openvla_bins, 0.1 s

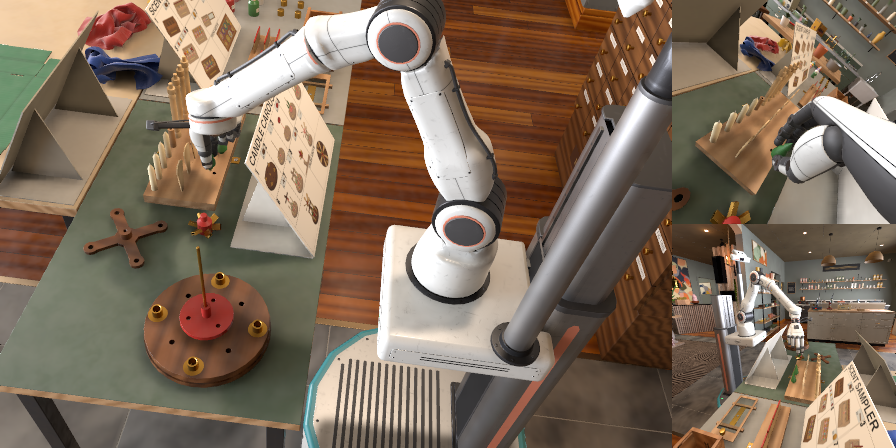R -295 -156 1380, -13 61 78, -10 -79 61, 16, tips 22 49 176, 33 85 178, 9 87 177, -14 58 89, -30 54 77. Base. Camera 1059, 9 -67 -74

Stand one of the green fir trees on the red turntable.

128 137 115 129 120 117 24 128 128 128 128 128 128 128 128 128 128 128 128 128 128 128 128 128 128
